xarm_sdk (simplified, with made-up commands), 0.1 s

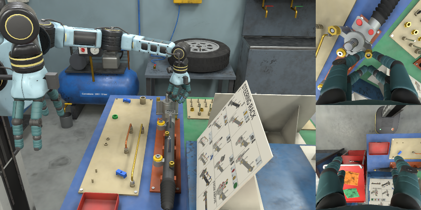R 309 -361 411, 0 0 -100, 0 100 0, 112, tips 19 -66 131, 19 66 131, -19 66 131, -19 -66 131. L 614 294 149, -1 0 -100, 81 59 -1, 13, tips 18 15 131, 19 -15 131, -19 -8 128, -19 6 129. Base. Camera 594 -893 757, -5 88 -47, 100 6 0
right.set_servo_cartesian([308.8, -361.1, 411.1, 179.9, -0.1, 180.0])
right.set_gripper_position(850)
right.move_thumb(18.6, -65.8, 131.2)
right.move_index(18.6, 65.7, 131.2)
right.move_middle(-18.6, 65.7, 131.2)
right.move_ring(-18.6, -65.7, 131.2)
left.set_servo_cartesian([614.2, 293.5, 149.4, -179.5, -0.2, 126.3])
left.set_gripper_position(99)
left.move_thumb(18.5, 14.7, 130.7)
left.move_index(18.6, -14.5, 131.2)
left.move_middle(-18.6, -8.0, 128.5)
left.move_ring(-18.6, 5.7, 128.5)
base.move(0.0, 0.0, 0.0)

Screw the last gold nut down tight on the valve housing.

right.set_servo_cartesian([308.3, -361.5, 411.1, 179.9, -0.1, 180.0])
left.set_servo_cartesian([620.3, 301.3, 150.3, -180.0, -0.1, 158.9])
left.set_gripper_position(134)
left.move_thumb(18.5, 16.7, 130.0)
left.move_index(18.6, -16.4, 130.4)
left.move_middle(-18.6, -10.3, 128.3)
left.move_ring(-18.6, 8.3, 128.3)
